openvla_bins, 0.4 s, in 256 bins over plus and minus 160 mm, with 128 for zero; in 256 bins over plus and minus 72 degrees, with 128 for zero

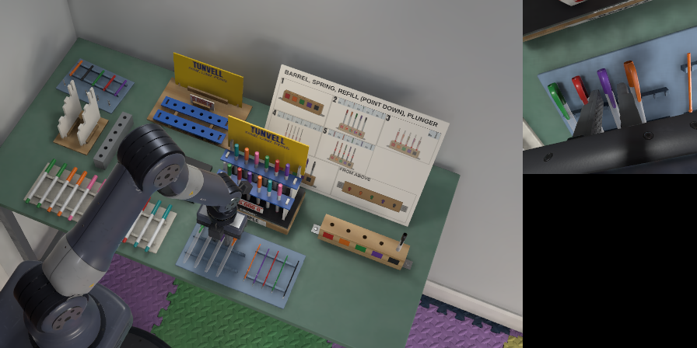R -96 154 1837, -4 51 86, 92 35 -16, 21. Base. Camera 1689, 4 -51 -86

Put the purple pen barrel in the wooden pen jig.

128 130 132 128 128 128 0 128 128 128
